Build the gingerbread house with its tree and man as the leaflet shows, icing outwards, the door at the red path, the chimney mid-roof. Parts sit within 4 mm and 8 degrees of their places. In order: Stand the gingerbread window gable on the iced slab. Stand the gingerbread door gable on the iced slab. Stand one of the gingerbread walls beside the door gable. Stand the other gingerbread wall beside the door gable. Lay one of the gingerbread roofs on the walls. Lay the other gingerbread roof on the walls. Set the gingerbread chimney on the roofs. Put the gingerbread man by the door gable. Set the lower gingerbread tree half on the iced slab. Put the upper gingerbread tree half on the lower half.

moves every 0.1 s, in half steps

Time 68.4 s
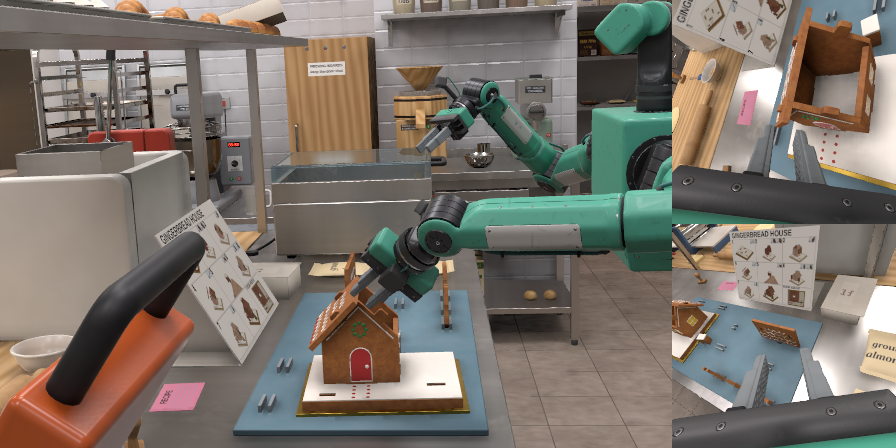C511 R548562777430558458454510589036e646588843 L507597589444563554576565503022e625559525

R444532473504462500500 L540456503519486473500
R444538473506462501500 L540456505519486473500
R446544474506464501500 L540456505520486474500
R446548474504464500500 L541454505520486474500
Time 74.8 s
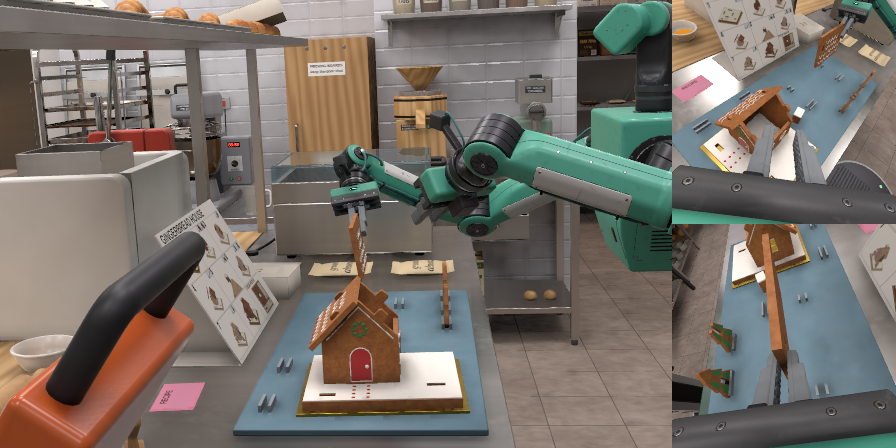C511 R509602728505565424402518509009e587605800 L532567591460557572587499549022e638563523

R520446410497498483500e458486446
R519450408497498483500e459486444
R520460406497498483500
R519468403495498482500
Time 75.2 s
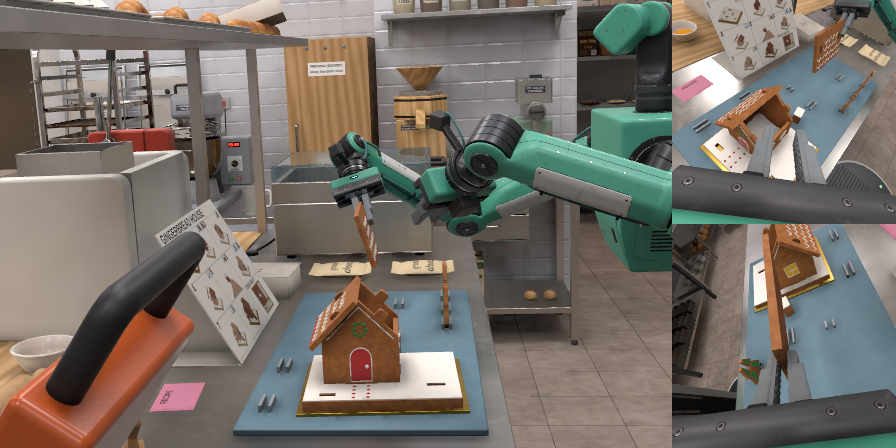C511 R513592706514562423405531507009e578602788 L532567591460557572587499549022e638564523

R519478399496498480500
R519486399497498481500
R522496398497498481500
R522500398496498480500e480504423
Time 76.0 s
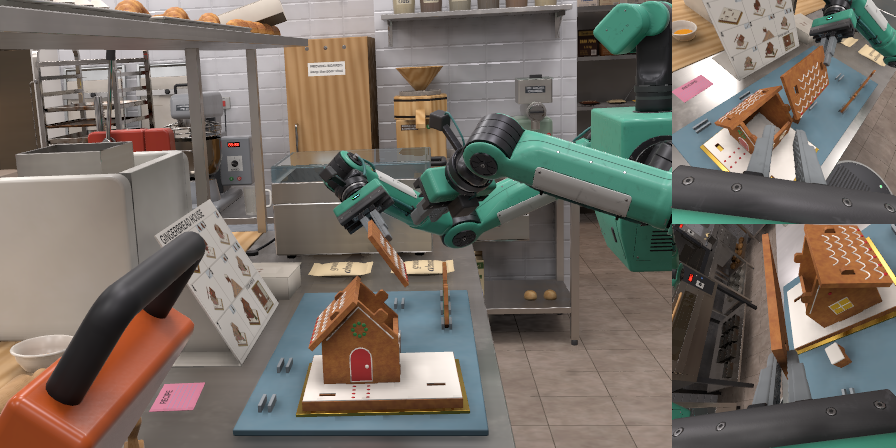C511 R520594659535552422419558503009e569602756 L532567591460557572587499549022e638563523

R519528403497498483500
R518530405497500483500
R516528415497500483500
R514526430498498486500
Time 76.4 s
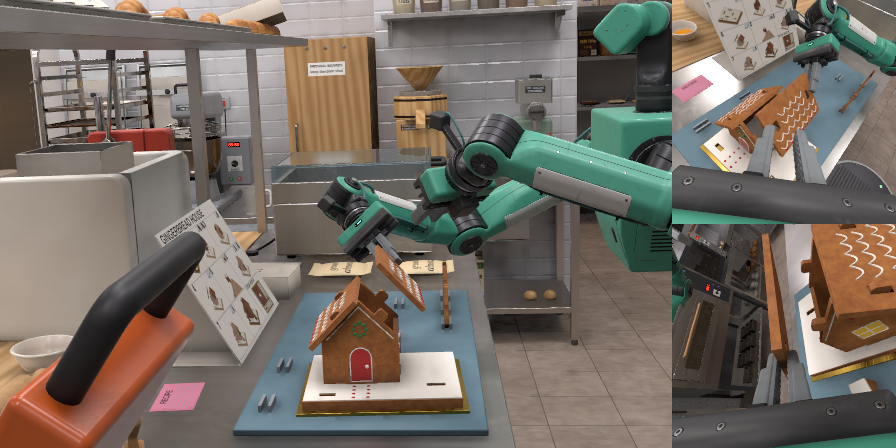C511 R523601639542546422427568501009e569603740 L532567591460557572587499549022e638563523

R502524451498498490500
R491524472
R487520490
R489514500500502500500
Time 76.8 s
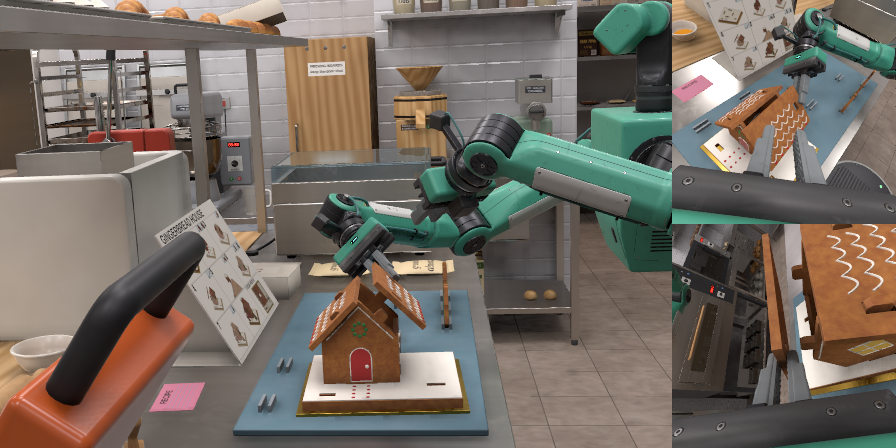C511 R521607633544544422429571500009e569601732 L532567591460557572587499549022e638563523

hold
R501500503
hold
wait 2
R501500503
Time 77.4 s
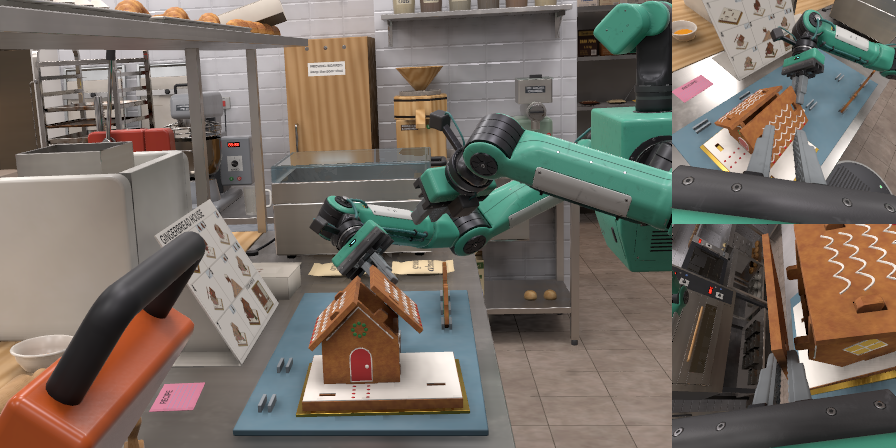C511 R520607633543544422429571501009e569601732 L532567591460557572587499549022e638563523

R499504502
R500506500
R497506501
R495504502
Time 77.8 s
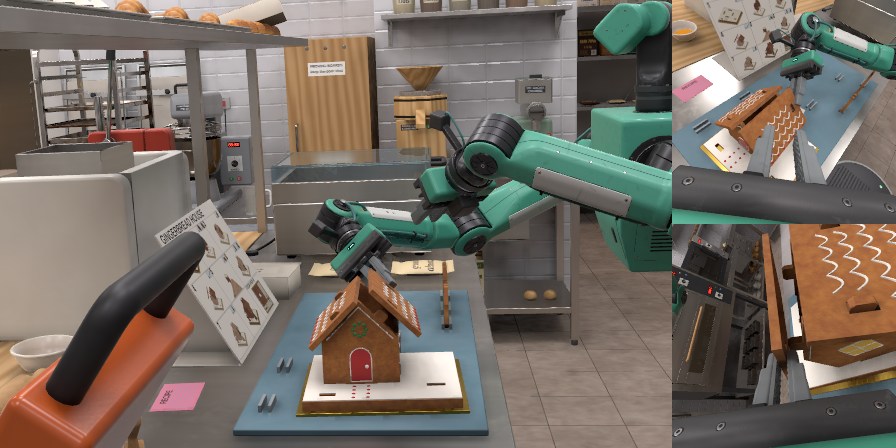C511 R519609633544544422429571501009e569600731 L532567591460557572587499549022e638563523

R497502503
R498502504
R500502504500500500500
R501500503503502499500
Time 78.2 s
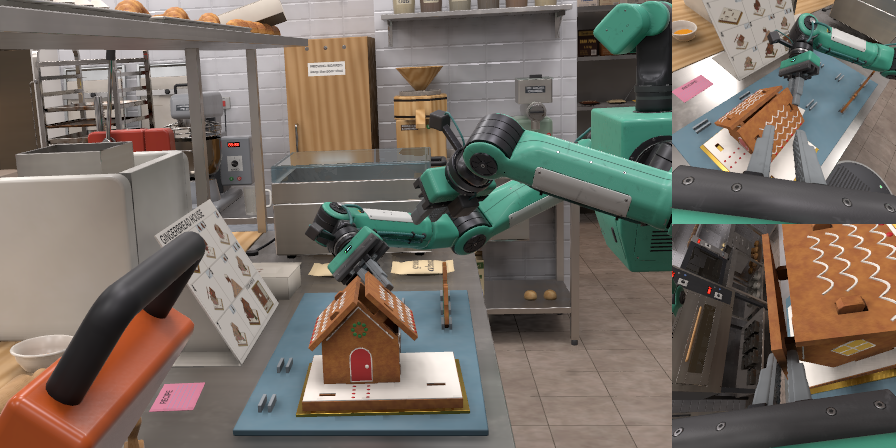C511 R518611633544544422429571501009e569600730 L532567591460557572587499549022e638563523

R499500502
R497500503502504501500
R497502501
R499504502500502500500
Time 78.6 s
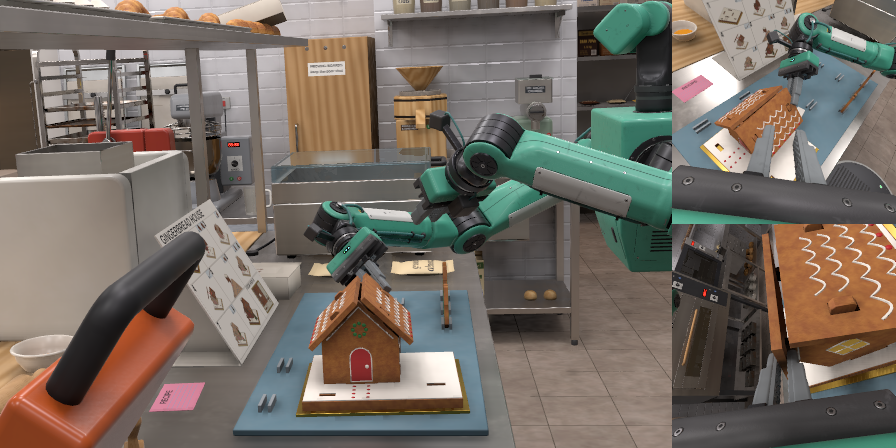C511 R517611633542546422429571504009e569599731 L532567591460557572587499549022e638563523

R499502502
R498500504500502500500
R501498503
R503498503500500500500
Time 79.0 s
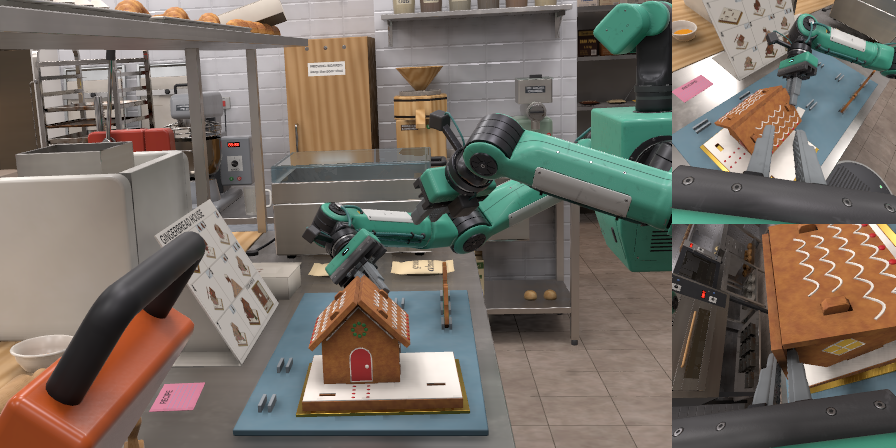C511 R516612633541547422430571505009e569599730 L532567591460557572587499549022e638563523

hold
hold
R502498501500500500513 L503506512498494499540
R501498503 L502516525498488499540
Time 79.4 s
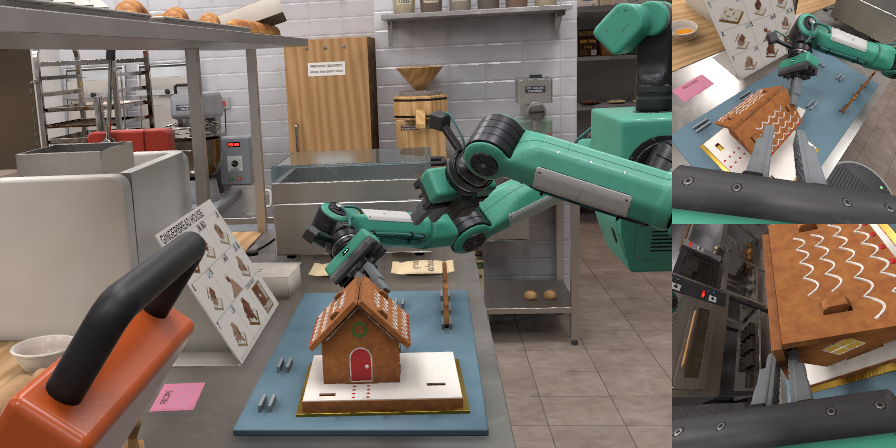C511 R516612633541547422430571505021e569599730 L532568592459558571586499551032e639563523

R498492514 L501528538497480501534
R492482527 L501538547498474499500e504508502
R487474538 L502544554498470499500e498506504
R488468552499502502500 L503546558496468498500
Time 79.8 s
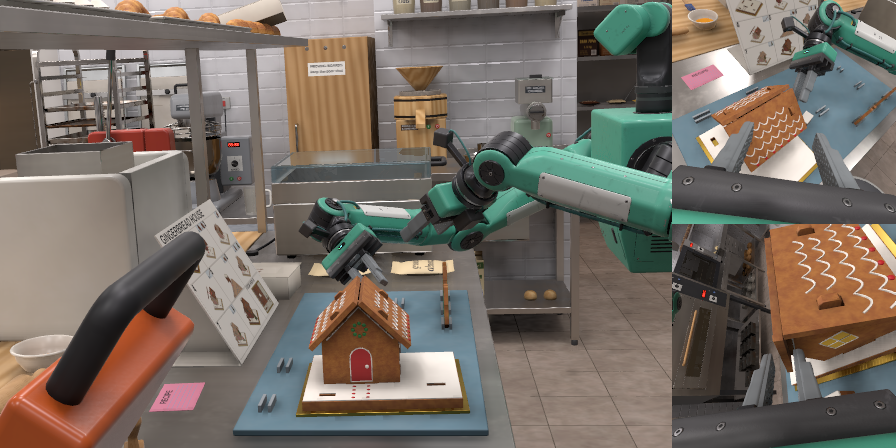C511 R514609638541547422430571506022e567598733 L532577601447559561575499566066e639565523

R499460565499506506500e500512555 L502546560496466498500
R512456576500508511500e507528573 L503550563499466497500
R520452583501510513500e508526585 L503548563499466497500
R524450589501512513500e513522589 L503548558497466497500
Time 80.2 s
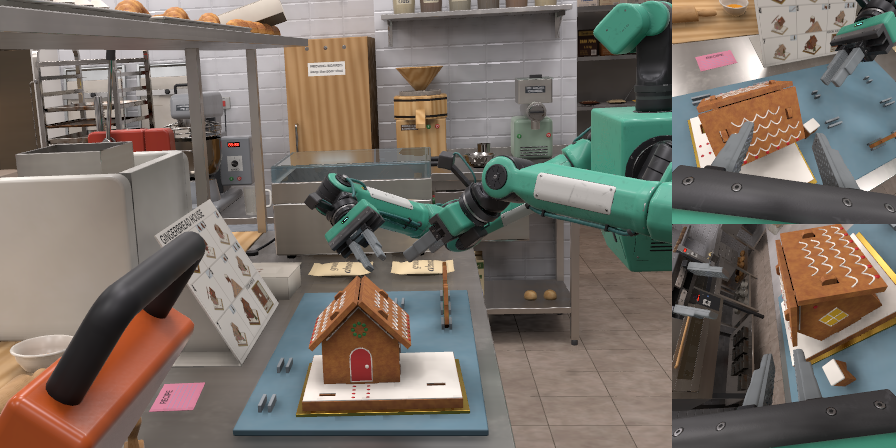C511 R515600654532550420425566510022e569602750 L532588615435562544556500583066e632561524

R525448590500512515500 L501548557497466497500
R525450592500512515500 L503550558499464497500
R524456594501512513500 L503548556498464499500
R525460597501512513500 L503548558499466497500e373470553
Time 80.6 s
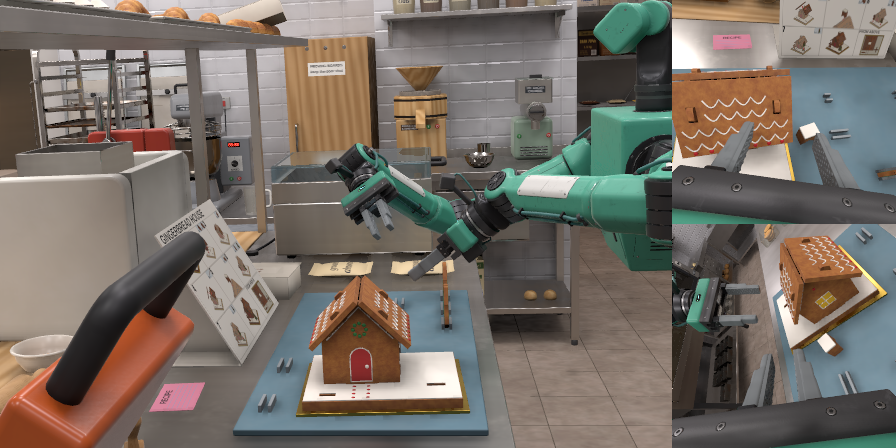C511 R520589674518553417420556519022e573605770 L532600627427564524532501595066e610554530

R527464597502512514500 L503548558501466498500e366476569
R526466599502512514500 L502548555499464497500
R525470601502512516500 L503550558500466496500
R527478602504512515500e541504575 L499554556500466496500
